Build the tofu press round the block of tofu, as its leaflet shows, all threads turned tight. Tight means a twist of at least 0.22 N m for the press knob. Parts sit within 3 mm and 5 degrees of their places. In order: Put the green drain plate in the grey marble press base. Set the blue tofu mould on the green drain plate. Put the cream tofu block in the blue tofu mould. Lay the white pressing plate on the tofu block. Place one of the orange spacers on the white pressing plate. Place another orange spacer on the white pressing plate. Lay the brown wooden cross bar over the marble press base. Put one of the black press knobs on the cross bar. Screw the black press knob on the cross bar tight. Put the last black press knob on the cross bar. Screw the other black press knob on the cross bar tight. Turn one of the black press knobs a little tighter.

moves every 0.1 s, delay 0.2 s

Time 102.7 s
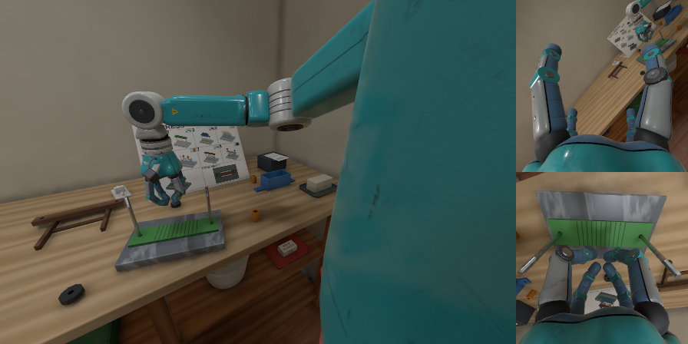C524 R443561340499600502411498545022t500480623i516500622m500515622r485500622e515506349 L402494190489507599599495512126t500573623i573500623m500427623r427500623e455538111 E440523

Rt500505500i496500500m500495500r505500500
Rt500504500i496500500m500495500r505500500
Rt500505500i496500500m500495500r505500500
Rt500505500i496500500m500495500r505500500
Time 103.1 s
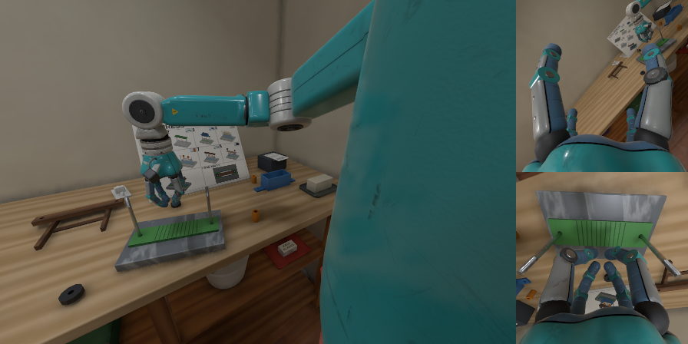C524 R443561340499600502411498545014t500485623i513500623m500512623r489500623e515506349 L402494190489507599599495512126t500573623i573500623m500427623r427500623e455538111 E440523

Rt500505500i495500500m500494500r506500500
Rt500505500i495500500m500494499
Rt500503500i497500500m500496499r503500499
Rt500494499i505500500m500494496r495500500
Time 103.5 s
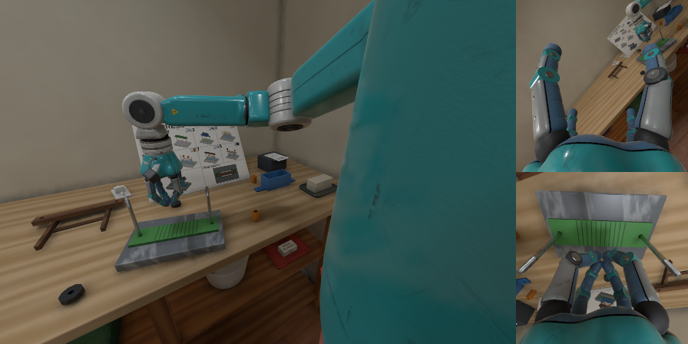C524 R443561340499600502411498545004t500490623i509500623m500508624r493500625e515506349 L402494190489507599599495512126t500573623i573500623m500427623r427500623e455538111 E440523

Rt500494499i505500500m500490495
Rt500483505i511500504m500490495r489500504
Rt500484504i511500503m500490494r489500503
Rt500483503i511500503m500491493r489500503
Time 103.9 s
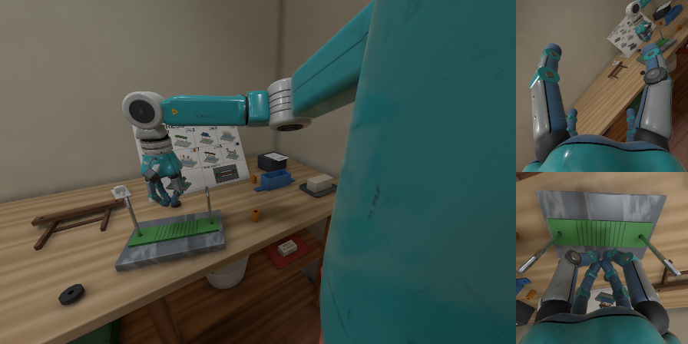C524 R443561340499600502411498545003t500486623i513500624m500502622r488500625e515506349 L402494190489507599599495512126t500573623i573500623m500427623r427500623e455538111 E440523

Rt500483502i511500503m500492494r489500503
Rt500483501i511500502m500493494r489500502
Rt500483500i511500502m500495495r489500502
Rt500483498i511500501r488500501
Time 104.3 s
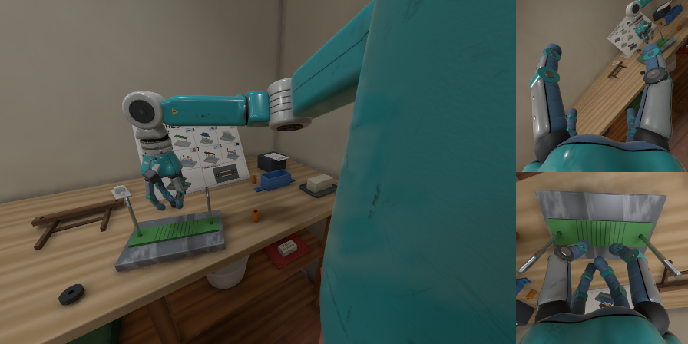C524 R443561340499600502411498545015t500463628i526500628m500492615r475500630e515506349 L402494190489507599599495512126t500573623i573500623m500427623r427500623e455538111 E440523

Rt500483498i511500501m500498497r488500501
Rt500483496i512500500m500498496r488500500
Rt500483495i512500500r488500500
Rt500483494i512500499m500498496r489500499
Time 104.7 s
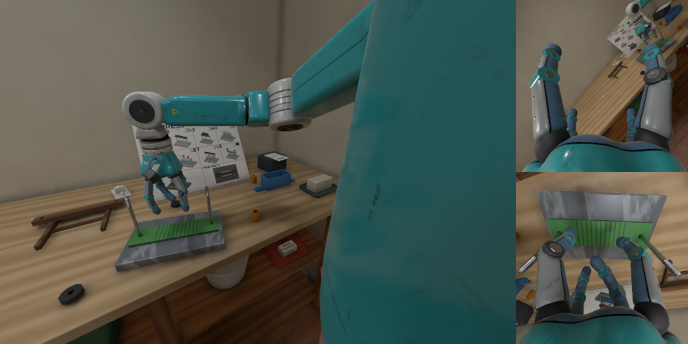C524 R443561340499600502411498545032t500441627i539500630m500487610r461500631e515506349 L402494190489507599599495512126t500573623i573500623m500427623r427500623e455538111 E440523

Rt500486495i512500499m500498497r491500499
Rt500490495i512500498m500498496r493500498
R501498500t500492496i511500498r493500499
Rt500493497i510500498m500499497r492500498
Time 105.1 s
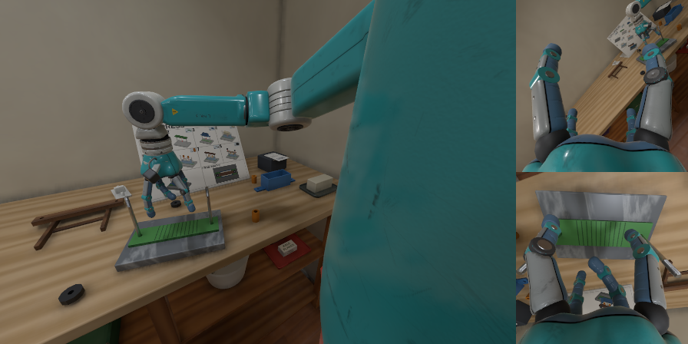C524 R443561340499600502411498545050t500422620i553500629m500485605r449500630e515506349 L402494190489507599599495512126t500573623i573500623m500427623r427500623e455538111 E440523

Ri509500497m500499497r492500498
Rt500494497i507500498m500499497r494500498
Rt500495496i506500498m500499497r493500498
R503498501i506500497m500499497r493500497
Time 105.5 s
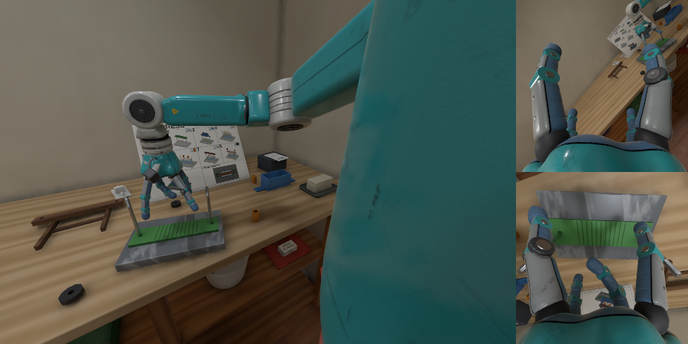C524 R443561340499600502411498545058t500412615i566500626m500483601r439500628e515506349 L402494190489507599599495512126t500573623i573500623m500427623r427500623e455538111 E440523

R510492509m500499497r493500498
R518487518t500499499i505500497m500499497r493500497
R527488527i506500497m500499497r493500497
R534492533m500500497r494500497
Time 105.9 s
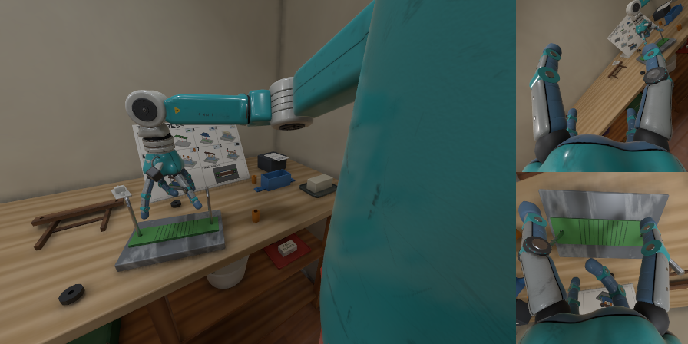C524 R446559343499600502411498545060t500409612i571500624m500482598r432500626e520503352 L402494190489507599599495512126t500573623i573500623m500427623r427500623e455538111 E440523

R536495536500503500500m500500497r493500497
R534497534501507501500i502500499m500500497
R529498528502516502500m500500497
R524499522503524503500t500501501m500500497r499500499
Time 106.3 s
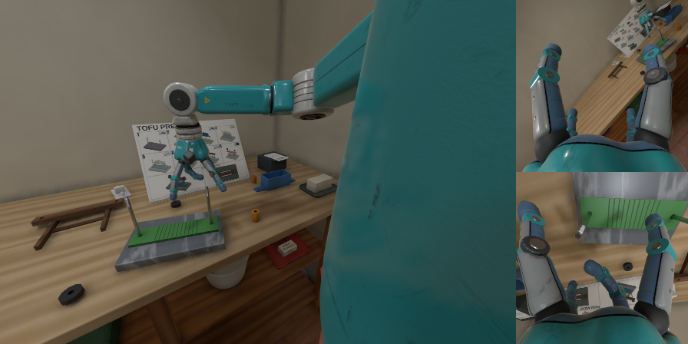C524 R460556358498600502412498548060t500409612i576500622m500482594r425500622e535498357 L402494190489507599599495512126t500573623i573500623m500427623r427500623e455538111 E440523

R520500519504527505500t500502502m500500497
R518500518504528505500t500503502m500500497e523501499
R517499517503528505500m500500497
R517500516503527506500m500500496
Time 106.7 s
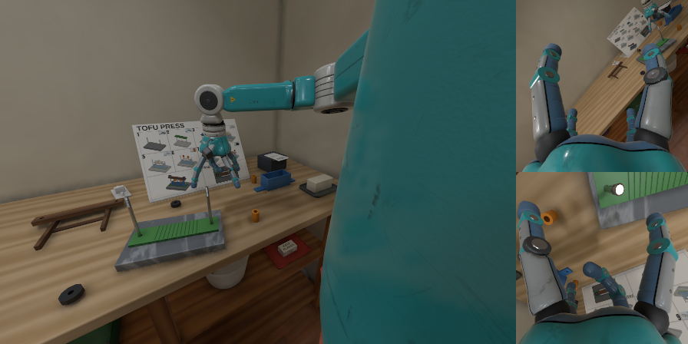C524 R469556368494600508435490575058t500410613i577500621m500482590r423500621e545497357 L402494190489507599599495512126t500573623i573500623m500427623r427500623e455538111 E440523

R516500515503527507500t500501500
R515500514502527507500m500500496
R515500514502527507500
R514500513502527507500m500500496
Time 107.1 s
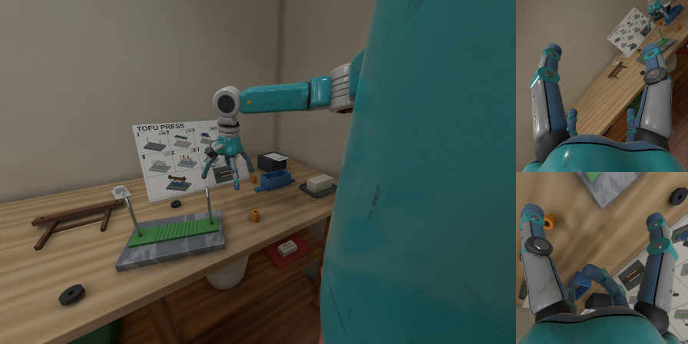C524 R476557375490598515473483595056t500412614i577500621m500482586r423500621e554496357 L402494190489507599599495512126t500573623i573500623m500427623r427500623e455539111 E440523

R514500513502527508500
R514500513502527509500m500501497
R514501513501527510500m500501497
R514501513501526510500
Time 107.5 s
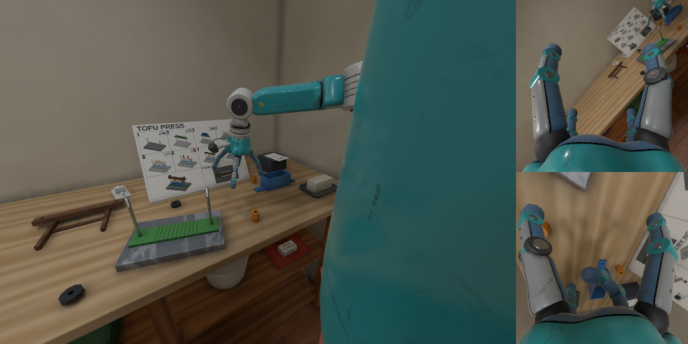C524 R482557381487597522515480597056t500412614i577500621m500482582r423500621e561495356 L402494190489507599599495512126t500573623i573500623m500427623r427500623e455539111 E440523

R514500513500526510500
R513500512500526511500
R513501512500526511500e514506494
R513501512500526511500e513506494
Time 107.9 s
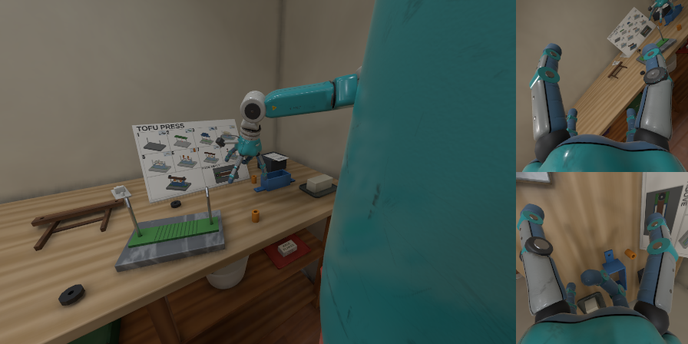C524 R488558387482594529555485582057t500412614i577500621m500483579r423500621e567495354 L402494190489507599599495512126t500573623i573500623m500427623r427500623e455539111 E440523

R514502512500526512500
R513501512500525513500
R513501512499525513500
R514502513498525513500
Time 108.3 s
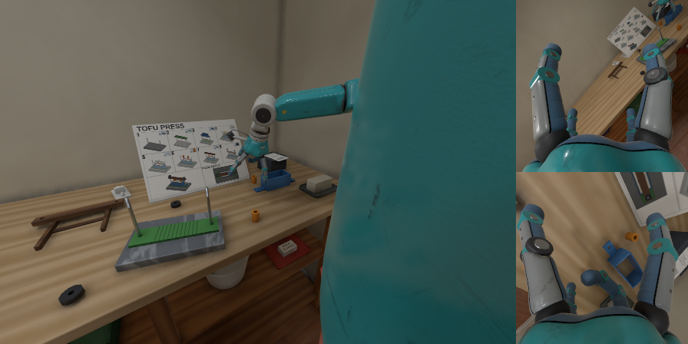C524 R493559393479591536584498555057t500412614i577500621m500483579r423500621e573497352 L402494190489507599599495512126t500573623i573500623m500427623r427500623e455539111 E440523

R514502513498524513500
R514502513499524514500
R514502513499524515500
R514502513498524515500
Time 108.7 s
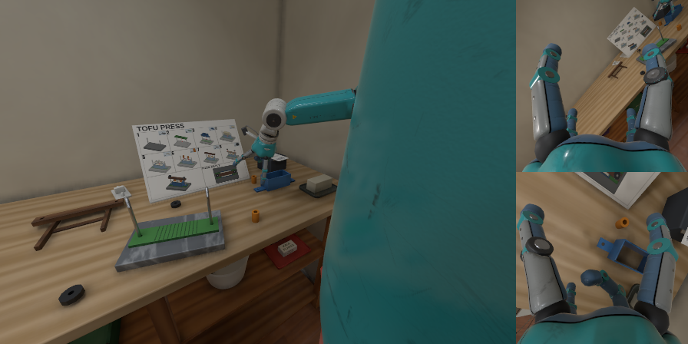C524 R499560399476587542596517520057t500412614i577500621m500483579r423500621e578500349 L402494190489507599599495512126t500573623i573500623m500427623r427500623e455539111 E440523

R514502513497523515500
R515504514497523516500e509518488
R516504515497523516500e507521487
R516504515497523516500
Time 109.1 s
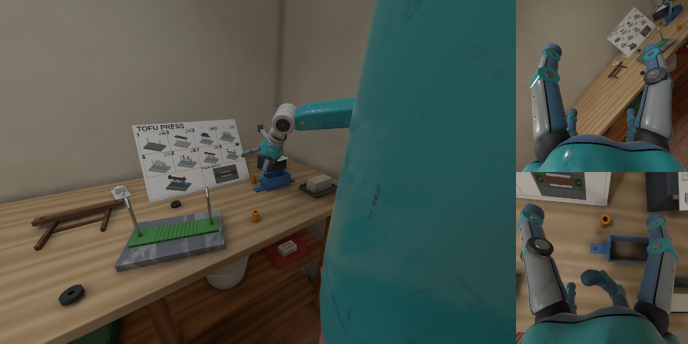C524 R505561405472583548590540484057t500412614i577500621m500483579r423500621e582506344 L402494190489507599599495512126t500573623i573500623m500427623r427500623e455539111 E440523

R516505515497522517500
R517506516497521517500
R517508516497520517500
R516509515497518515500
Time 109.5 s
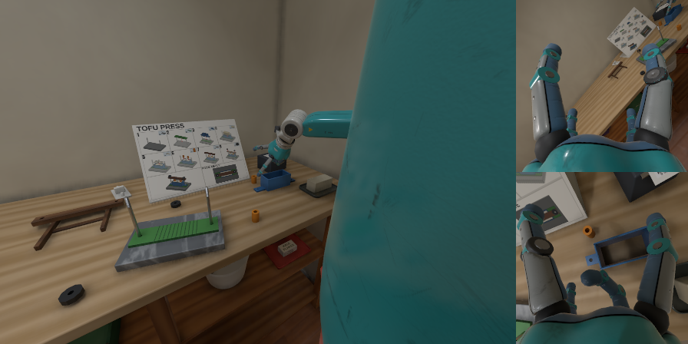C524 R512564412469579553567558453057t500412614i577500621m500483579r423500621e585514338 L402494190489507599599495512126t500573623i573500623m500427623r427500623e455539111 E440523

R512509511497514511500
R506508506498509508500
R502504502
R501500500
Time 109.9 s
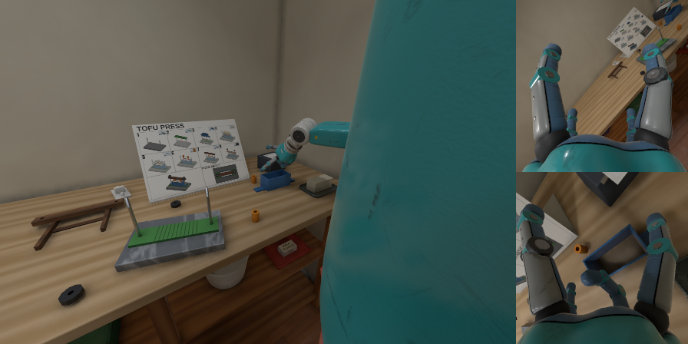C524 R518568418467575558539566436057t500412614i577500621m500483579r423500621e584521335 L402494190489507599599495512126t500573623i573500623m500427623r427500623e455539111 E440523

hold
hold
R500499500
hold
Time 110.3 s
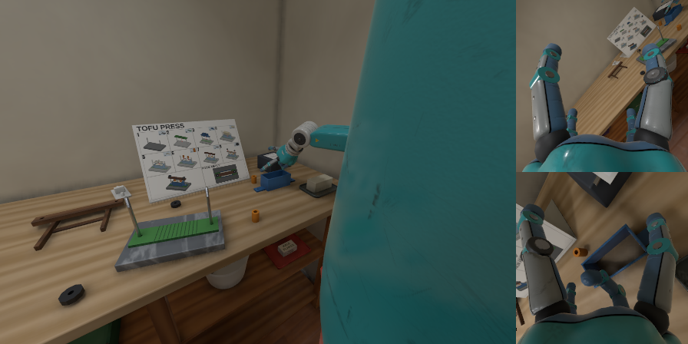C524 R518569418467574558538567436057t500412614i577500621m500483579r423500621e584521334 L402494190489507599599495512126t500573623i573500623m500427623r427500623e455539111 E440523

hold
R498506500500500501500
R497514501
R498518501499500501500
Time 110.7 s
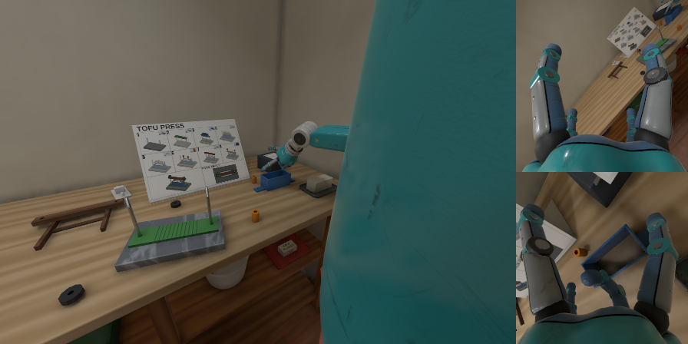C524 R518569419466574558538567436057t500412614i577500621m500483579r423500621e583522334 L402494190489507599599495512126t500573623i573500623m500427623r427500623e455539111 E440523

R499517500
R500515500
R500512499
R500506499
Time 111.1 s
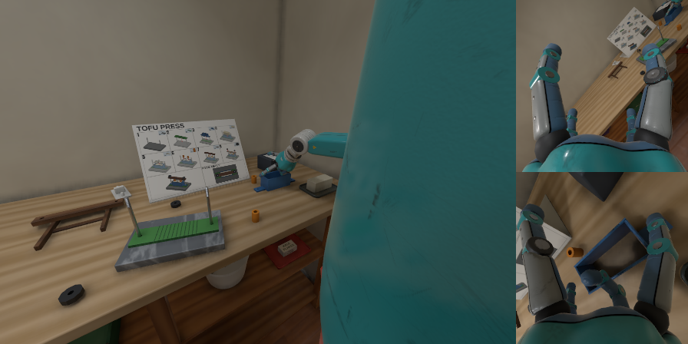C524 R517577419466575557537567436057t500412614i577500621m500483579r423500621e580525334 L402494190489507599599495512126t500573623i573500623m500427623r427500623e455539111 E440523

hold
hold
R500499500
Ri494500502r506500502
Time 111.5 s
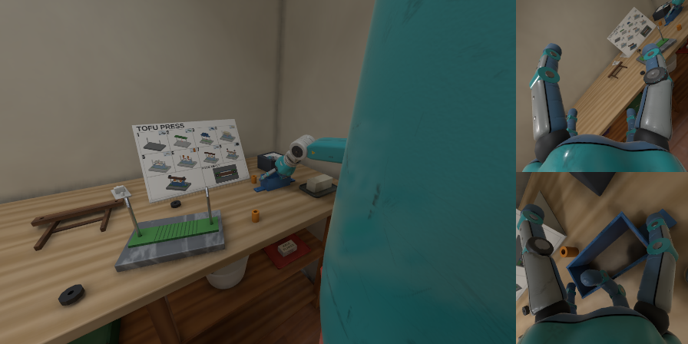C524 R517579419466574557537567436057t500412614i577500621m500483579r423500621e580526333 L402494190489507599599495512126t500573623i573500623m500427623r427500623e455539111 E440523

Ri493500502r507500502
Ri493500501r507500501
Ri494500501r506500501
Ri493500501r506500501
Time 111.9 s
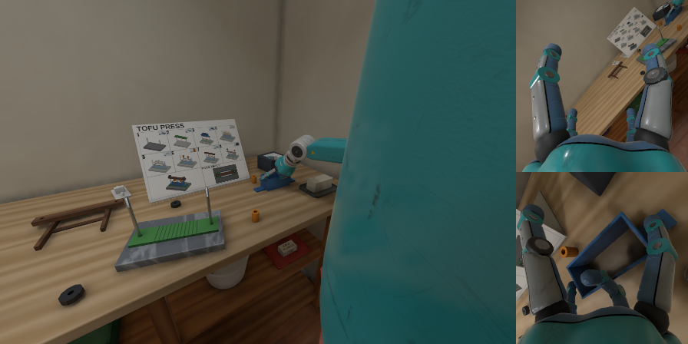C524 R517579419466574557537567436057t500412614i571500623m500483579r429500623e580526333 L402494190489507599599495512126t500573623i573500623m500427623r427500623e455539111 E440523

Ri493500500r507500500
Ri493500500r507500500
Ri493500500r507500500
Ri490500501r510500501
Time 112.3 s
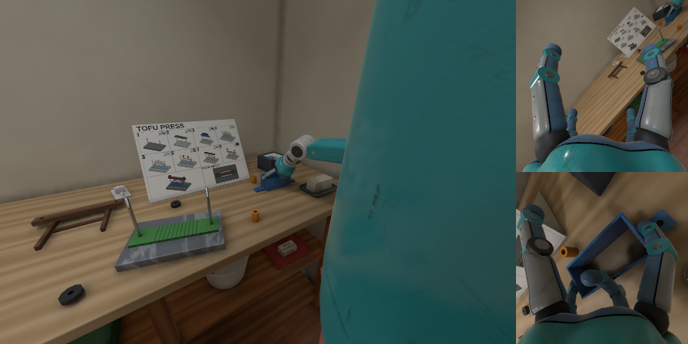C524 R517579419466574557537567436057t500412614i565500623m500483579r435500623e580526333 L402494190489507599599495512126t500573623i573500623m500427623r427500623e455539111 E440523

Ri486500501r513500501
hold
Rt500498500
Rt500498499i488500502r514500502
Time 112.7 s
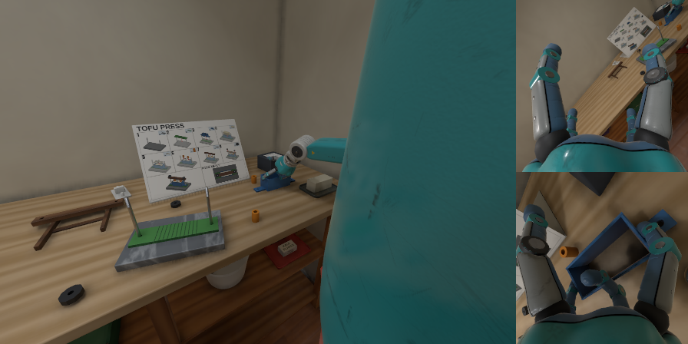C524 R517580419466574557537567436057t500412614i564500622m500483579r435500622e580526333 L402494190489507599599495512126t500573623i573500623m500427623r427500623e455539111 E440523

R501497500
R501489500
R500481500
R500477500
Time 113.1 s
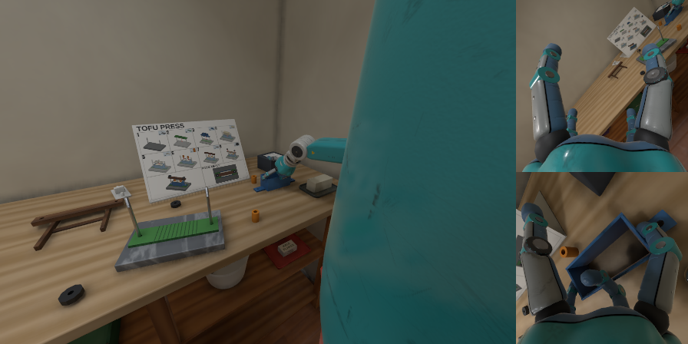C524 R517579419466575557537567436059t500411614i564500622m500483579r435500622e580525333 L402494190489507599599495512126t500573623i573500623m500427623r427500623e455539111 E440523

R500476499
R500479500
R501485500
hold
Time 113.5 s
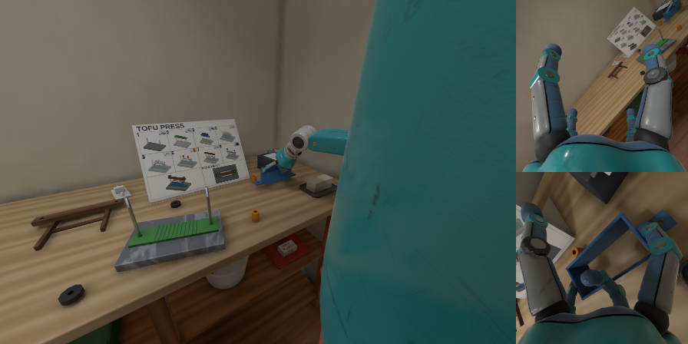C524 R517569419466574557537567436059t500410613i564500622m500483579r435500622e583521335 L402494190489507599599495512126t500573623i573500623m500427623r427500623e455539111 E440523

R500497500
hold
hold
hold
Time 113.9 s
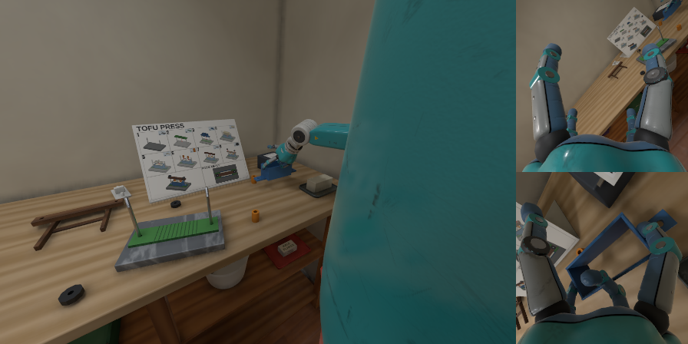C524 R517567419466575557538567436059t500410613i564500622m500483579r435500622e583520335 L402494190489507599599495512126t500573623i573500623m500427623r427500623e455539111 E440523

hold
R493489492500501500500
R485480484
R477476475500502500500
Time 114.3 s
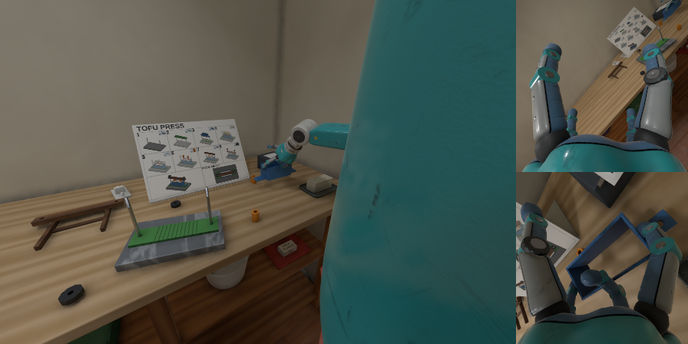C524 R516567418466575557537567435059t500410613i564500622m500483579r436500622e584520335 L402494190489507599599495512126t500573623i573500623m500427623r427500623e455539111 E440523

R471477468500503500500
R467479465500503500500
R466481464500503500500
R466483464500504500500
